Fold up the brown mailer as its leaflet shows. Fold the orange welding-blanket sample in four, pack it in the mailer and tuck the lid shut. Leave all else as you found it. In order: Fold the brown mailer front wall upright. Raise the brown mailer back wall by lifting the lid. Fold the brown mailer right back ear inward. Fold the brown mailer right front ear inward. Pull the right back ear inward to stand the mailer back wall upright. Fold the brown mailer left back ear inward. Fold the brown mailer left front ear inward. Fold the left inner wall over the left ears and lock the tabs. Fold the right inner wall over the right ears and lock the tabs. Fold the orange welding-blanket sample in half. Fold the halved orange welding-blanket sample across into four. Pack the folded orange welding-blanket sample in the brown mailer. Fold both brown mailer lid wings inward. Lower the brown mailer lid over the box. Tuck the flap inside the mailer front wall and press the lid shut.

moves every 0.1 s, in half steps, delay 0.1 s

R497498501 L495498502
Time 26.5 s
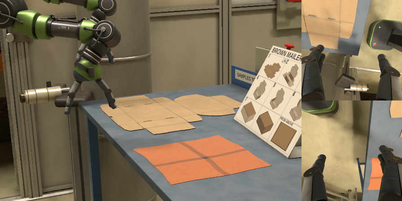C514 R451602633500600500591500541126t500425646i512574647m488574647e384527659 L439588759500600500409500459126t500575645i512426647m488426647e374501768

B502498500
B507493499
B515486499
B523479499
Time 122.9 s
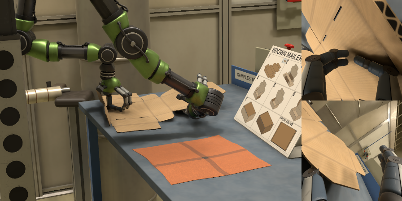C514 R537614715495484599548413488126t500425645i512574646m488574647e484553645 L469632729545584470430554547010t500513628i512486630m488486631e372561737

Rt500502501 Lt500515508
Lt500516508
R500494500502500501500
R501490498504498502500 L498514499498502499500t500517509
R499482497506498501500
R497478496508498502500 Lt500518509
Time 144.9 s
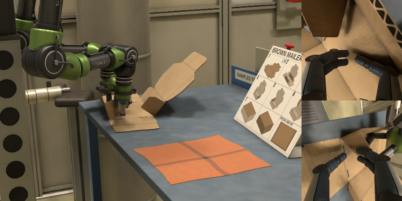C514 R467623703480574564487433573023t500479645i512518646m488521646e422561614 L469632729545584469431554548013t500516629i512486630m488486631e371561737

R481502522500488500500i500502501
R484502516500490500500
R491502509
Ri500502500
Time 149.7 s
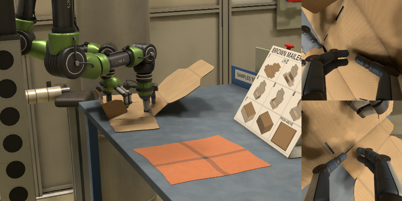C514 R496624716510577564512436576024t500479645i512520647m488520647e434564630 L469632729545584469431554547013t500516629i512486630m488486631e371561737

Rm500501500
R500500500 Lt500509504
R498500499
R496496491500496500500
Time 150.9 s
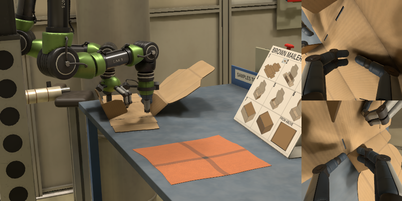C514 R493621704497577564498436577025t500478645i512520647m488520647e429564627 L469632729545584469431554547013t500516629i512486630m488486631e371561737

R499494472490480506500
R501496478492484507500
R501498482494488503500
R500500488496494503500
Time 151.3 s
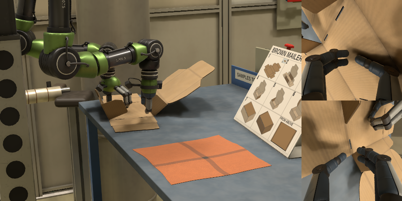C514 R493620700489580559492440579026t500478645i512521647m488521647e430564628 L469632729545584469431554547013t500516629i512486630m488486631e371561737

hold
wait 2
R499498502
R500494500 L498510499
R500486500e502488501 Le502488501
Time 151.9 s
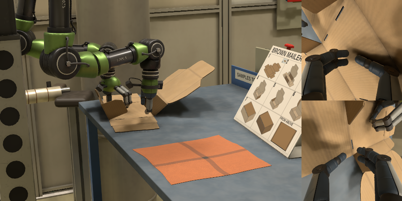C514 R493620698486581558491441580026t500478645i512521647m488521647e431564629 L469632729545584469431554547013t500516629i512486630m488486631e371561737

R500478500e500476500 Le504478500
R500468500e500466500 Le506466501
R500462500e500460500 Le509462500
R500458500e500456500 Le511458501
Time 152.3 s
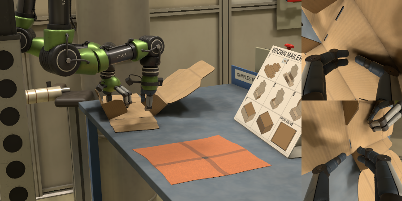C514 R493617698486581558491441580026t500478645i512521647m488521647e431561629 L469632729545584469431554548013t500516630i512486630m488486631e372558737

R500454500e500452500 Le512456500
R500456500e500454500 Le513456501
R500456500e500456500 Le513460501
R500462500e500462500 Le513466501
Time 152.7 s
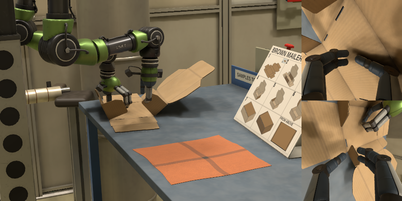C514 R493610698486581558491441580026t500478645i512521647m488521647e431553629 L469632729545584469431554547013t500516630i512486630m488486631e374551737

R500470500e500470500 L498508499e511472501
R500480500e500478500 Le507480499
hold
hold
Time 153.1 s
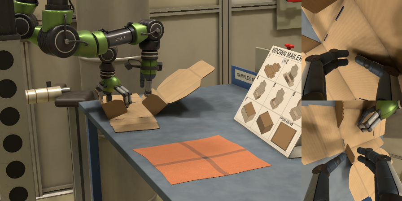C514 R493603698486581558491441580026t500478645i512521647m488521647e431547629 L469632729545584469431554547013t500516630i512486630m488486631e376545737

R500498500
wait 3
R503500504496496503500t500499500
R505500507494494506500 Lt500509504
R511500513490492510500
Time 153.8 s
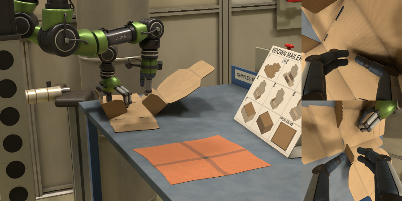C514 R493603698486581557491441580026t500478645i512521647m488521647e431547629 L469632729545584469431554547013t500516630i512486630m488486631e376545737

R515500515488490514500i500501500m500501500
R517498519486488517500
R517500519486488517500
R517500519486488517500
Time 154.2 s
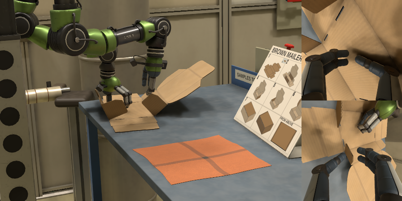C514 R495603700478583552490445583027t500477645i512521647m488522647e439547635 L469632729545584469431554547013t500516629i512486630m488486631e376545737

R517500519484488516500t500499500i500501500
R517500519485488515500 L498508499
R514502517488488514500
R509506512492492510500
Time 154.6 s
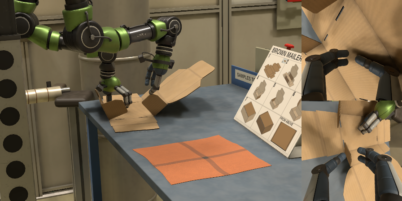C514 R498603704464584541489453587028t500477645i512522647m488522647e449546643 L469632729545584469431554547013t500516629i512486630m488486631e376545737

R506506506
R502504501499498502500 Lt500508505
hold
hold
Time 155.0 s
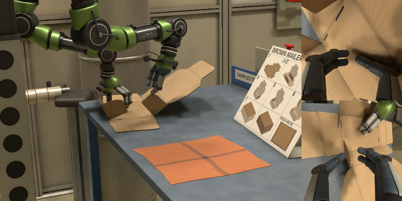C514 R499604705459584537488455589029t500476645i512522647m488522647e453545646 L469632729545584469431554547013t500516629i512486630m488486631e376545737

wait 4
R498500499
hold
hold
R497506501t500501500i500499500
R495512502m500499500
R491522504
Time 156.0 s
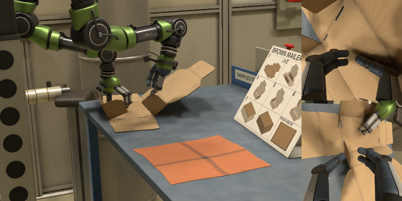C514 R499604705459584537488455588029t500477645i512522647m488522647e453546646 L469632729545584469431554547013t500516630i512486630m488486631e376545737

R490530506497500501500
R488536505495498504500t500504499i500497499m500496499
R487536502494496506500t500503500i500497500m500497500
R486538501494496506500t500505499i500496499m500496499
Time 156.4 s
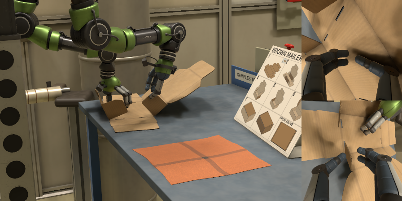C514 R498609706458584536488456589026t500478645i512521647m488521647e453545647 L469632729545584469431554547013t500516630i512486630m488486631e376545737

R486538501495496504500t500502500i500498500m500498500
R487532499496498503500t500503499i500498499m500497499
R489524499t500507497i500494498m500494498
R494514499t500501500i500499500m500499500
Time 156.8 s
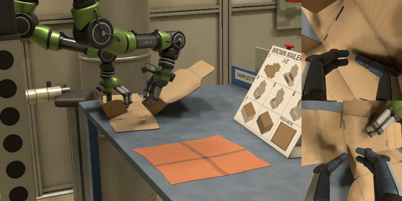C514 R495616706455583532487458590019t500482645i512518646m488517646e455545649 L469632729545584469431554547013t500516630i512486630m488486631e376545737

R496506500t500504499i500497499m500497499
Rt500495502i500503501m500503501
Rt500500501i500499501m500498501
Rt500501501i500498501
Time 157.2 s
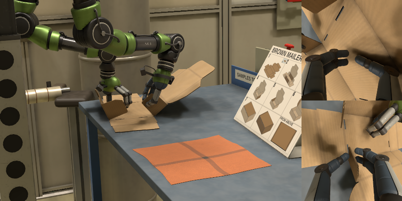C514 R494618706455583532487459590014t500484644i512516645m488515646e454545649 L469632729545584469431554547013t500516630i512486630m488486631e376545737

Rt500503501i500497501m500497501
Rt500503500i500496500m500496500
Rt500504500i500496500m500495500
Rt500504500i500495500m500495500
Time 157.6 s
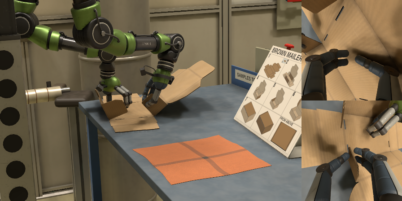C514 R494618706455583532487459590009t500486645i512513646m488512647e454545649 L469632729545584469431554547013t500516630i512486630m488486631e376545737

Rt500504500i500496500m500495500
Rt500504500i500495500m500495500
Rt500499500i500495500m500499500
Rt500499500i500495500
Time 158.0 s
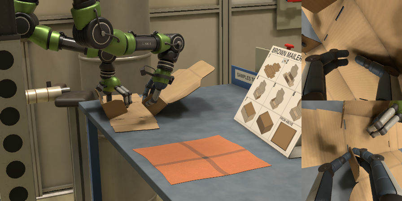C514 R494617706455583532487459590001t500490646i512508647m488508647e454545649 L469632729545584469431554547013t500516630i512486630m488486631e376545737

Rt500506497i500496498m500494497
Rt500514494i500493496m500489495
Rt500519491i500490494m500486494
Rt500517492m500487494
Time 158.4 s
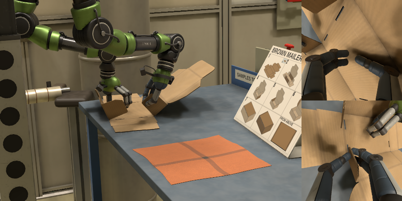C514 R494618706455583532487459590000t500491645i512506646m488507646e454545649 L469632729545584469431554547013t500516630i512486630m488486631e376545737

hold
Rt500515493
Ri500489495
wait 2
R496500500500502496500
R491502500499502490500
R485504499500504484500
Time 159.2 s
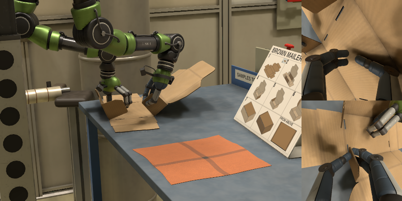C514 R494618706455584532487459590000t500492644i512507646m488507647e454545648 L469632729545584469431554547013t500516630i512486630m488486631e376545737

R481504501498504478500
R479506500499506477500
R480506503496508477500
R479508505495512479500
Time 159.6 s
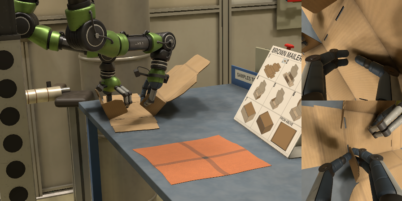C514 R492618706466589532484462591000t500492644i512507646m488507647e449546645 L469632729545584469431554547013t500516630i512486630m488486631e376545737

R479508505495514479500
R480510507494516481500 Lt500509504
R480510507494516481500
R482510508495518484500
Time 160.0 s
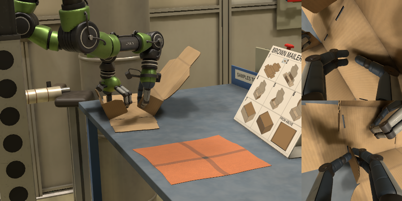C514 R489620707480593531487466593000t500492644i512507646m488507646e444547641 L469632729545584469431554547013t500516630i512486630m488486631e376545737

R482512508495518484500
R484512509497520485500
R485512510497520485500
R485512510498522487500 Lt500508504
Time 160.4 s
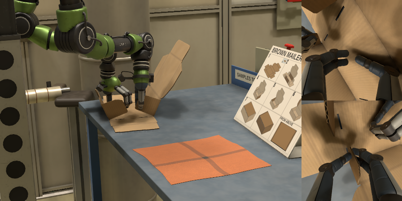C514 R487622709494595530494470595000t500492644i512507646m488507647e442547639 L469632729545584469431554547013t500516629i512486630m488486631e376545737

R488512509500524488500t500513493i500488493m500486493
R490512510500524491500
R492512511500524491500
R492512511502524492500
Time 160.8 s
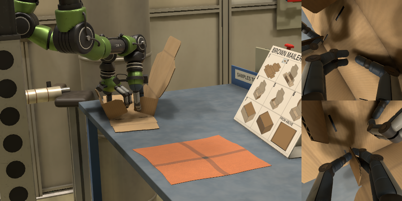C514 R485624710507596529505471596000t500492644i512507646m488507646e441547638 L469632729545584469431554547013t500516629i512486630m488486631e376545737

R492512511502526492500
R493510512503526495500
R496508511502526496500
R498508512504526497500
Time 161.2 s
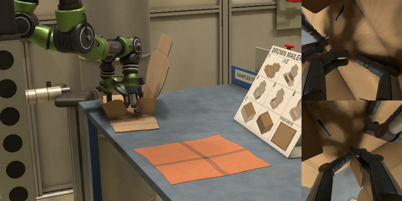C514 R484626712516595528517470594000t500493643i512507646m488508646e441547639 L469632729545584469431554547013t500516629i512486630m488486631e376545737

R498508512504524497500 Lt500508505
R499506511504520497500t500512495i500487494m500484493
R500504509503516499500
hold
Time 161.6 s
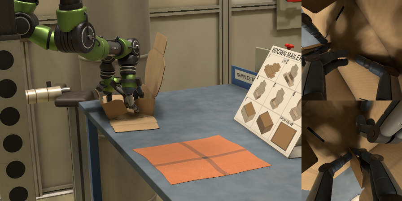C514 R484627714523594526530468590000t500493643i512507646m488508646e441547640 L469632729545584469431554547013t500516629i512486630m488486631e376545737

hold
R497502501502500501500
hold
hold
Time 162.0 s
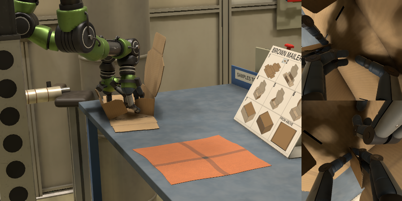C514 R484627715524594526533467588000t500493644i512507646m488508646e442547641 L469632729545584469431554547013t500516630i512486630m488486631e376545737

hold
R497504501
R497508501
R496512500
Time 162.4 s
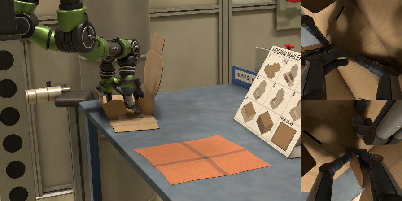C514 R484627715525593526533467588000t500493644i512507646m488508646e442547641 L469632729545584469431554547013t500516630i512486630m488486631e376545737

R496512500
R496512500
R498512499
R498510499t500511495i500486492
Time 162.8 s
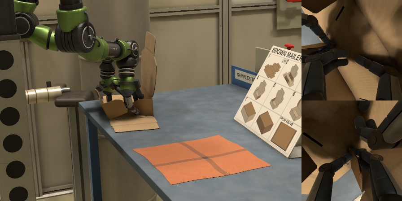C514 R484629715525593526533467588000t500493644i512507646m488508646e442547641 L469632729545584469431554547013t500516630i512486630m488486631e376545737

R498512499
hold
hold
Rt500510497
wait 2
L496496503
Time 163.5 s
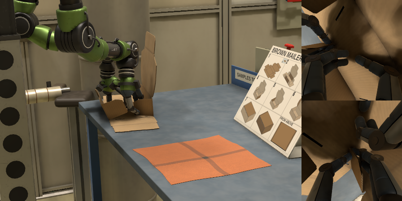C514 R484629715525593526533466588000t500494643i512508646m488508646e442547641 L469632729545584469431554547013t500516630i512486630m488486631e376545737

L492480510
L489462519498504499500t500507503
L488450530499508497500t500503501
L490448538499516497500t500496497
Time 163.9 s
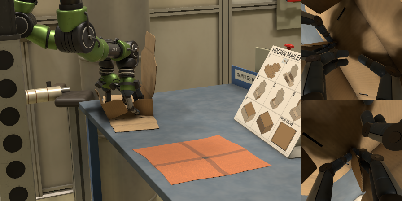C514 R484629715525593526533466588000t500494644i512508646m488508646e442547641 L468628731545584468431555548020t500523634i512486630m488486631e374544736

L491452545499524497500t500493496
L493458551498530499500
L492460552496530498500
L493462553497530496500
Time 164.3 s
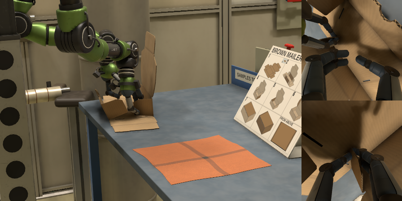C514 R484629715525593526533466588000t500494644i512508646m488508646e442547641 L466619739541583461440556557014t500517630i512486630m488486631e372544732

R498510499 L495464554497530496500
L500472557499532497500
L505478562498532499500
Rt500509497i500484492m500483492 L508484564496532498500
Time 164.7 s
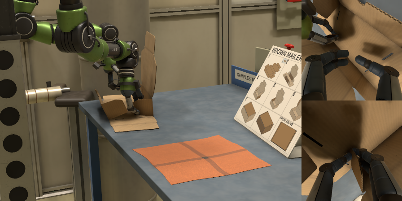C514 R484629715525593526533466588000t500494644i512508646m488508646e442547641 L466613748534581453453558566013t500516630i512486630m488486631e376544728

L509484567496530498500
L507486566496530498500
L508486564496530498500
L507488554498526499500
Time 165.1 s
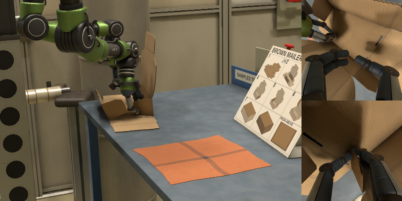C514 R484629715525593526533466588000t500494644i512508646m488508646e442547641 L467610760526579445466561572013t500516630i512486630m488486631e386546730

L506490540498520499500
L502494522
hold
hold
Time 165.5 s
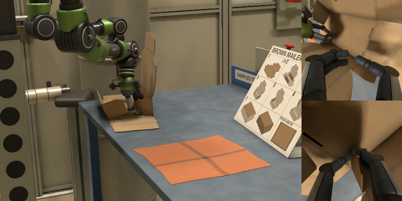C514 R484629715525593526533466588000t500494644i512508646m488508646e442547641 L468609766520578441475562574013t500516630i512486630m488486631e393547734

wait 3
L501500498
hold
hold
L501500498
hold
Rt500508497i500484491
hold
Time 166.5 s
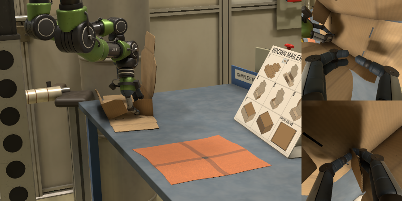C514 R484629715525593526533466588000t500494644i512508646m488508646e442547641 L468609766520579441475562574013t500516630i512486630m488486631e393547734

Lt500502503i500497503m500497502
Lt500515512i500485512m500485511
Lt500536518i500464518m500464517
Lt500550514i500451514m500451514
Lt500544505i500456505m500456505
Lm500473499
